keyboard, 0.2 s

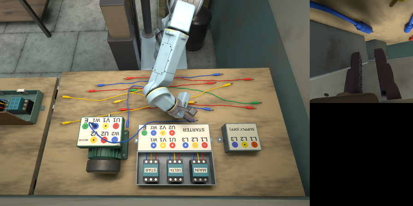R 114 728 243, 69 68 -27, 36 0 93, 17. Base. Camera 779, -4 92 40, 100 4 0

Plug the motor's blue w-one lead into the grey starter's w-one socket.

> d1 f8 s1 z8
